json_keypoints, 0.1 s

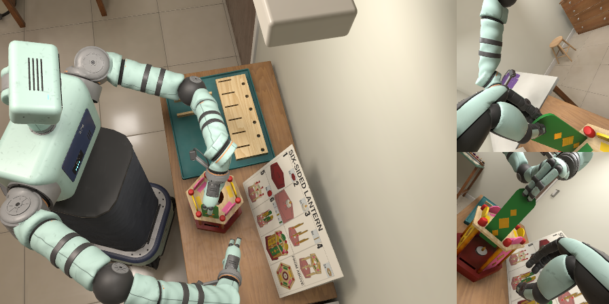R 584 -163 200, -3 32 -95, 7 94 32, 25, tips 13 21 104, 18 58 105, 3 59 105. L 493 -66 280, -1 -8 -100, -7 99 -8, 0, tips 13 -31 104, 20 -44 106, 6 -44 105. Base. Camera 601 -368 1439, -7 38 -92, 97 23 2
{"right": {"points": [587.9, -201.8, 313.1, 582.7, -184.3, 192.3, 585.9, -141.6, 206.9], "thumb": [12.7, 20.7, 104.0], "index": [18.0, 58.1, 105.0], "middle": [3.5, 58.7, 104.8]}, "left": {"points": [493.8, -56.0, 399.7, 491.9, -55.7, 279.3, 493.3, -75.6, 280.9], "thumb": [12.8, -31.2, 104.4], "index": [20.1, -43.6, 105.8], "middle": [5.7, -43.7, 105.4]}, "base": [0.0, 0.0, 0.000]}

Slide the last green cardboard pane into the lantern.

{"right": {"points": [588.1, -201.4, 313.0, 582.9, -184.1, 192.3, 586.1, -141.2, 206.8], "thumb": [13.0, 20.6, 103.8], "index": [18.0, 58.2, 104.9], "middle": [3.5, 58.8, 104.8]}, "left": {"points": [494.2, -56.1, 359.0, 492.3, -56.2, 238.6, 493.7, -76.1, 240.3], "thumb": [13.7, -39.9, 101.6], "index": [19.0, -39.4, 104.3], "middle": [5.1, -39.4, 103.4]}, "base": [0.0, -0.1, 0.000]}
